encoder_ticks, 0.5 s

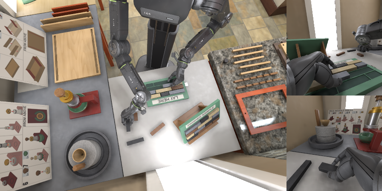R joints 43 -3 -59 54 -21 -74 140, 655 -19 34, 62 22 -75, 37 -93 5, 9, tips 12 23 104, 13 53 105, 6 37 56, -9 34 51, -18 33 46. L joints -40 26 -18 129 -52 -26 107, 340 154 43, 55 -46 -69, -82 -47 -34, 20, tips 13 -17 105, 13 -62 105, 5 -37 62, -8 -34 55, -18 -33 50. Torso joints 844. Base. Camera 718 96 938, -27 -8 -96, -29 96 0
2541,2013,1377,2662,1812,1210,3643,9,12,23,104,13,53,105,6,37,56,-9,34,51,-18,33,46,1588,2340,1846,3511,1454,1750,3270,20,13,-17,105,13,-62,105,5,-37,62,-8,-34,55,-18,-33,50,844,0,0,2048

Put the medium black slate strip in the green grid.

2455,2153,1276,3090,1863,1125,3381,0,13,33,101,15,43,101,6,38,53,-8,35,47,-18,34,44,1385,2339,2095,3596,1444,1896,3429,20,12,-17,105,13,-62,106,5,-37,62,-8,-34,55,-18,-33,50,844,0,0,2048
